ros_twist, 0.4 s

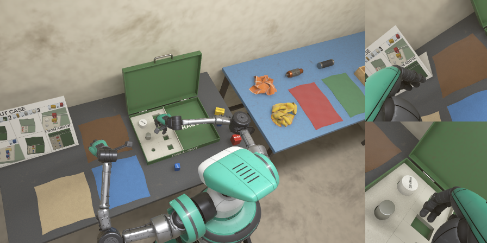R 573 0 103, 0 1 -100, 100 -1 0, 41, tips 15 19 125, 24 75 125, 6 75 126, -10 40 66, -21 39 59. L 481 363 284, 0 -1 -100, -100 0 0, 96, tips 15 12 123, 21 -106 124, 4 -106 125, -13 -107 122, -28 -104 102. Base. Camera -191 549 1637, 41 -37 -83, -53 -84 12

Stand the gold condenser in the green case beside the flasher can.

right_twist: {linear: {x: -0.077, y: -0.192, z: 0.019}, angular: {x: -0.01, y: 0.01, z: -0.04}}
right_gripper: {position: 0.041}
right_thumb: {thumb_x: 0.000, thumb_y: 0.000, thumb_z: 0.000}
right_index: {index_x: 0.000, index_y: 0.000, index_z: 0.000}
right_middle: {middle_x: 0.000, middle_y: 0.000, middle_z: 0.000}
right_ring: {ring_x: 0.000, ring_y: 0.000, ring_z: 0.000}
right_little: {little_x: 0.000, little_y: 0.000, little_z: 0.000}
left_twist: {linear: {x: 0.000, y: 0.000, z: 0.000}, angular: {x: 0.00, y: 0.00, z: 0.00}}
left_gripper: {position: 0.096}
left_thumb: {thumb_x: 0.000, thumb_y: 0.000, thumb_z: 0.000}
left_index: {index_x: 0.000, index_y: 0.000, index_z: 0.000}
left_middle: {middle_x: 0.000, middle_y: 0.000, middle_z: 0.000}
left_ring: {ring_x: 0.000, ring_y: 0.000, ring_z: 0.000}
left_little: {little_x: 0.000, little_y: 0.000, little_z: 0.000}
cmd_vel: {linear: {x: 0.000, y: 0.000}, angular: {z: 0.000}}
